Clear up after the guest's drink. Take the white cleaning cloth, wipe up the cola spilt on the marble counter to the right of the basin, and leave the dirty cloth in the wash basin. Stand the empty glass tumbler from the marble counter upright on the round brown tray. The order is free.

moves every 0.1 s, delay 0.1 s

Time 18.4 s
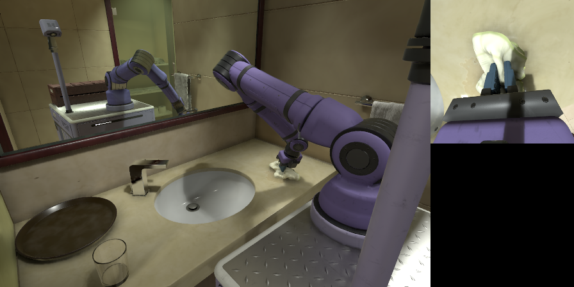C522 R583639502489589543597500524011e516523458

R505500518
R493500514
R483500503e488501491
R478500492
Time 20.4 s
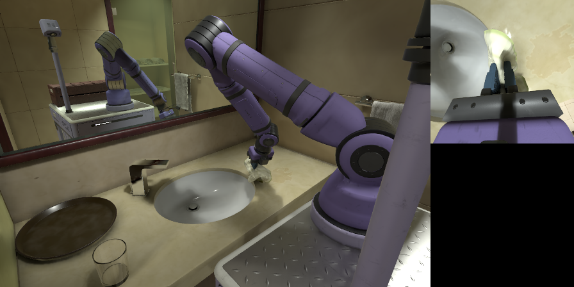C522 R543625483486589543595500531011e497501424

R469496493500489500500e494495483
R479498495500492501500e496498490
R490499498e498500496
R497499499500498500500
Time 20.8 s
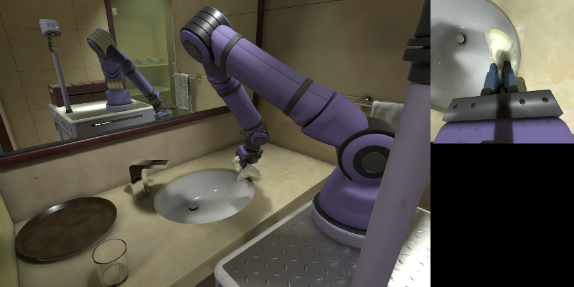C522 R531623480480589541590500544011e496497415

hold
hold
hold
hold
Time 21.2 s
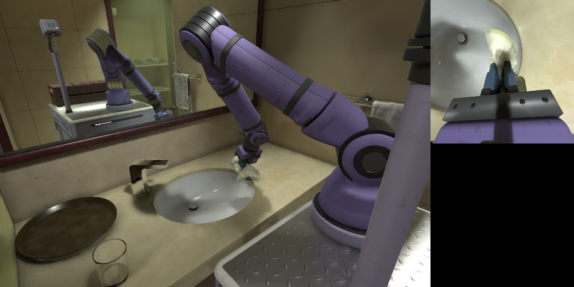C522 R531623480480589541589500545011e495497415

hold
hold
hold
hold
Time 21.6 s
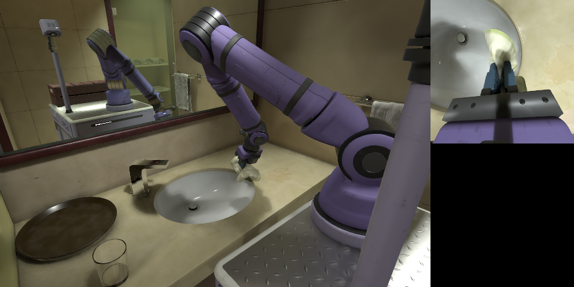C522 R531623480480589541589500545011e495497415

hold
hold
hold
hold
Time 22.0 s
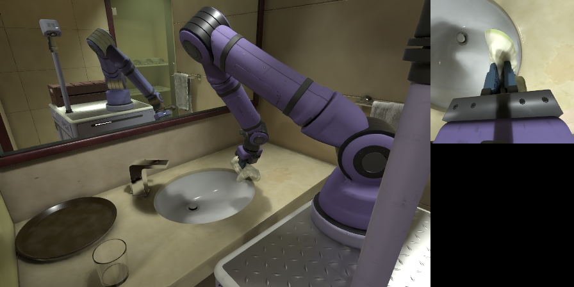C522 R531623480480589541589500545011e495497415

hold
hold
hold
hold
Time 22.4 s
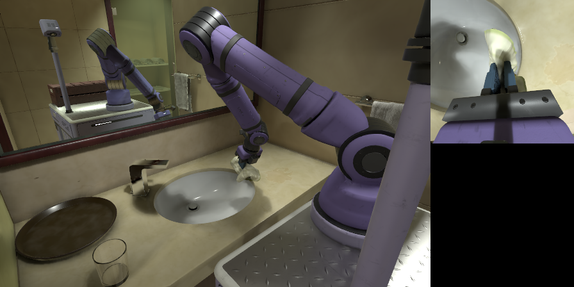C522 R531623480480589541589500545011e495497415

hold
hold
hold
hold
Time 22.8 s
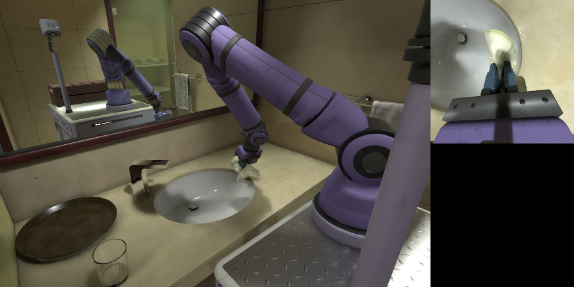C522 R531623480480589541589500545011e495497415

R491502498500498500500
R480504496500495500500
R466508494500492500500
R456511493500490500500
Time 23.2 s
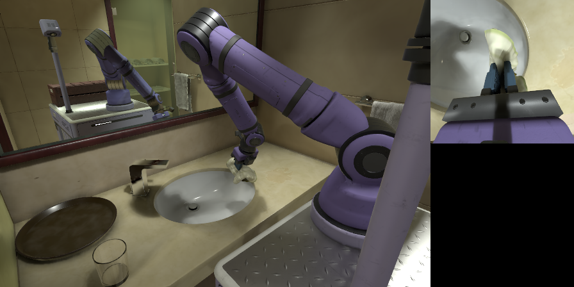C522 R525625479478589540587500549011e494498413

R449515492500489500500
R449518492500489500500e483518483
R451525492500490500500
R456531493500490501500
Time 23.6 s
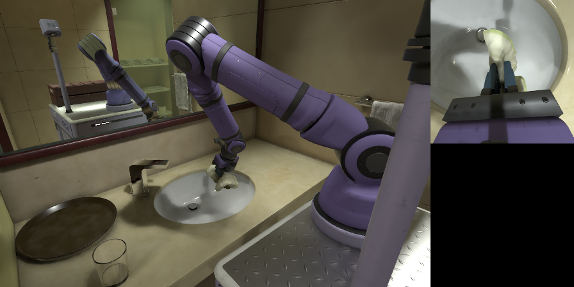C522 R503633477473589536579499562011e488503406

R463539494500492501500
R470545494500493500500
R477549495500495500500e481551497
R482549496500496501500
